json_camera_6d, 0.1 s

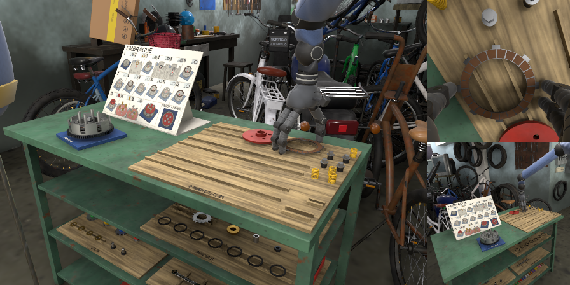R 261 -4 1014, 0 93 37, -88 17 -44, 134, tips 0 -79 177, 15 78 178, -15 77 178. Base. Camera 403, 0 -93 -37
{"arm": {"position": [0.261, -0.004, 1.014], "rotation": [0.467, 0.331, -0.820, -0.884, 0.170, -0.436], "gripper": 0.134, "thumb": [0.000, -0.079, 0.177], "index": [0.015, 0.078, 0.178], "middle": [-0.015, 0.077, 0.178]}, "base": [0.000, 0.000, 0.000]}

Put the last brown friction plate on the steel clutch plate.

{"arm": {"position": [0.261, -0.003, 1.014], "rotation": [0.467, 0.331, -0.820, -0.884, 0.170, -0.436], "gripper": 0.116, "thumb": [0.000, -0.075, 0.178], "index": [0.015, 0.068, 0.180], "middle": [-0.015, 0.077, 0.178]}, "base": [0.000, 0.000, 0.000]}
